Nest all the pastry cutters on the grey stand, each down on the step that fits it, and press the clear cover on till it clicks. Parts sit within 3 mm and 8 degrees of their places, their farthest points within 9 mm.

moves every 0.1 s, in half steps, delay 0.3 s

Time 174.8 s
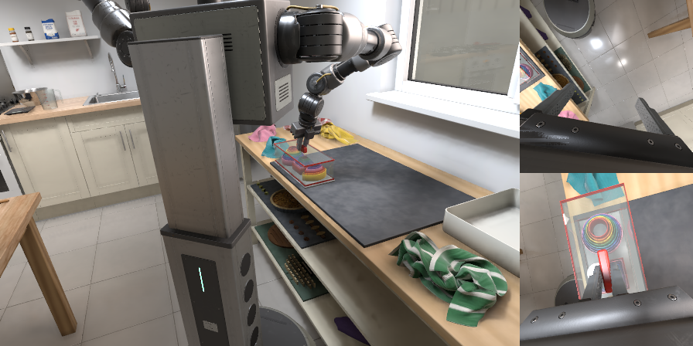C524 R535618570486591539594500533015e594520523 L388525598500600500408500539110e356445544

R502528498
hold
R502528498
hold
R502518498
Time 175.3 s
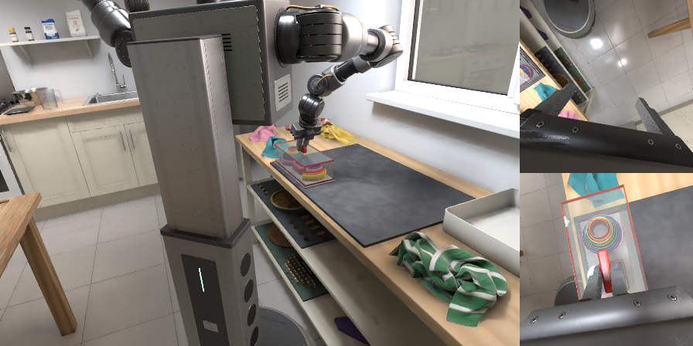C524 R535619570486590541594500533016e595522522 L387525597500600500408500539110e356445544

R502508498
R502502498
R502496498
hold
hold
hold
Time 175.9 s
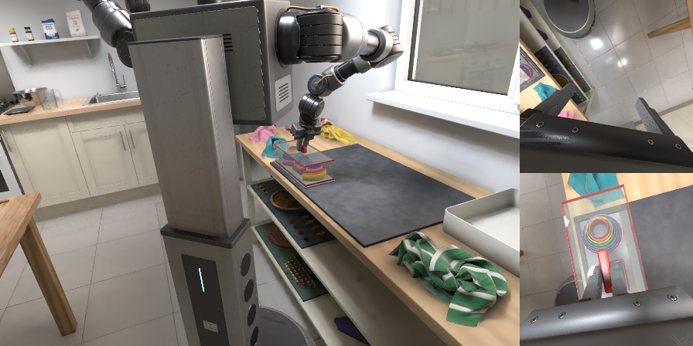C524 R535619570486590540594500533015e595522522 L388525598500600500408500539110e356445544

hold
hold
R500498498498500498528
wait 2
R500496498498500500540
R498486498498500500540
